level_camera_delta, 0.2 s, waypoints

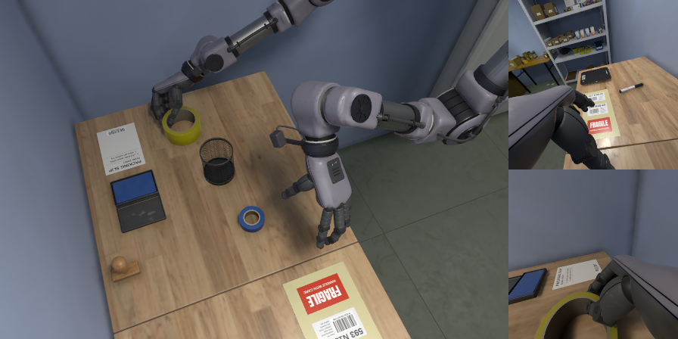R -250 890 723, -14 74 -66, -98 -4 17, 5, tips 15 32 124, 21 52 125, 5 52 124, -11 48 122, -28 49 110. L 92 725 350, -31 94 -16, -58 -6 81, 96, tips 15 12 123, 26 -105 124, 5 -106 125, -16 -106 122, -40 -102 103. Camera 925, -1 85 53, 100 1 0

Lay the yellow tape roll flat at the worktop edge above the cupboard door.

R506492501500500500495t506538482i498477488m500490495r501494496l500500500
